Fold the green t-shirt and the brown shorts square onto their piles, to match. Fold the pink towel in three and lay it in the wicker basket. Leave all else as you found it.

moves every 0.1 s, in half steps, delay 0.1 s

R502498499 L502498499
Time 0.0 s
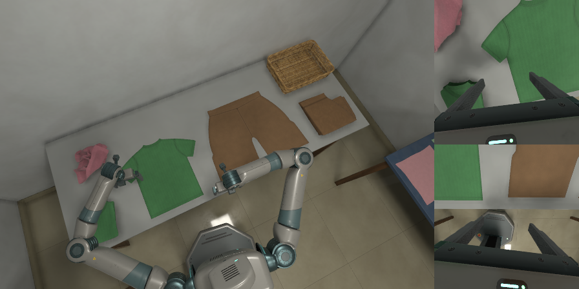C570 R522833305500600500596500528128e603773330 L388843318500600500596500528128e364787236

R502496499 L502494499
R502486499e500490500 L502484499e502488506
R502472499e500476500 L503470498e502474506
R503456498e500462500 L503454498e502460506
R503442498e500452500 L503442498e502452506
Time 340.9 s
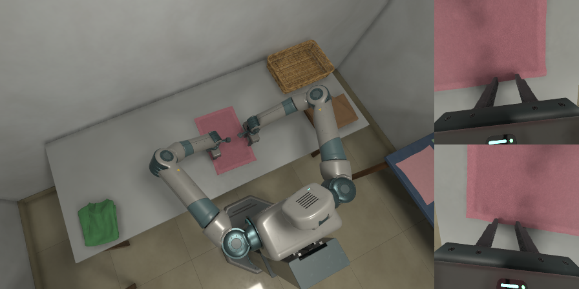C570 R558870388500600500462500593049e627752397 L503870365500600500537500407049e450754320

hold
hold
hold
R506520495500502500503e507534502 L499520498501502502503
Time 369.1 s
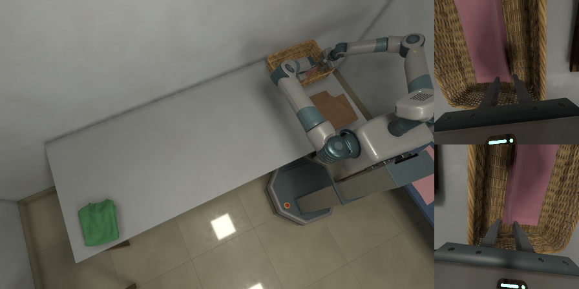C570 R690863525489597523460475588037e765756478 L635863500490597523540525412038e589756431

R501440492492500496500e497468500 L501440492493500498500e495466496
R501436492493500498505 L501438492493500498508e495468496
R503428490 L503428490495500496500e495460496
R503420488496500498505 L503422488496500498505
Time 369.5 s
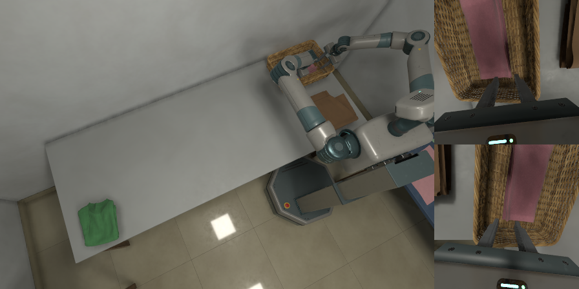C570 R690853524491598519459479589045e766749478 L635853499491598519541521411046e587750431

R507414485 L505412486496500498500
R505408484496500498505 L507410482496500498505
R505410484 L507410482
R505410484496500498505 L505410484497500500505e493452488
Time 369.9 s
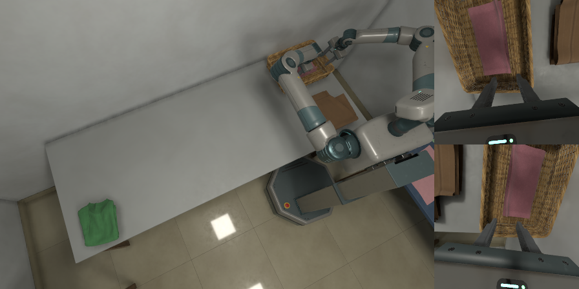C570 R691840522492598518459480589055e769743477 L636840497492598518541519411056e586743429

R505410484e506452491 L504412485497500500500e496450488
R505416484 L504416485e499452488
R503438488499500498500 L503440488499500498500e500468493
L501468492
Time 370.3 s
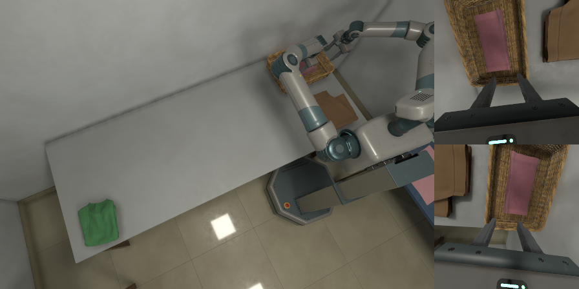C570 R692824520492598517459482589060e772733474 L637824495493598517541518411061e584732426

L499490496
hold
hold
hold
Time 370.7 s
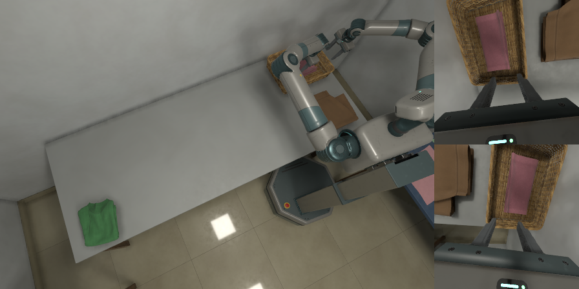C570 R692823520493598516459482589060e772733474 L637823495493598516541518411061e584731426

hold
hold
hold
hold
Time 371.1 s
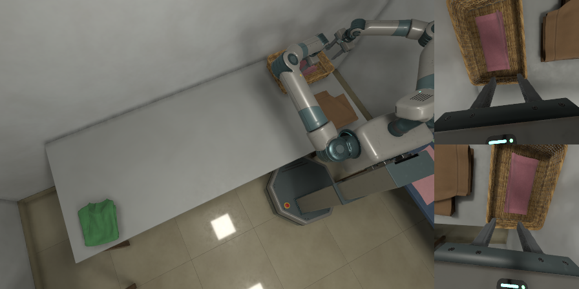C570 R692823519493598516459482589060e772733474 L637823494493598516541518411061e584731426

hold
hold
hold
hold
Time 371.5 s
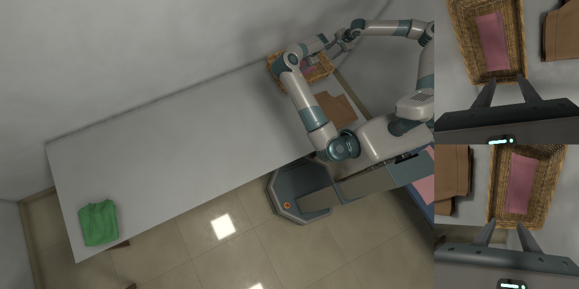C570 R692823519493598516459482589060e772733474 L637823494493598516541518411061e584731426

hold
hold
hold
hold
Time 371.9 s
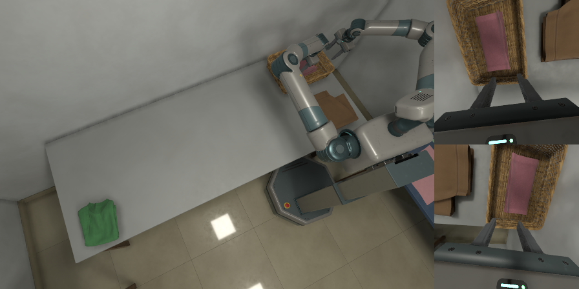C570 R692823519493598516459482589060e772733474 L637823494493598516541518411061e584731426

done
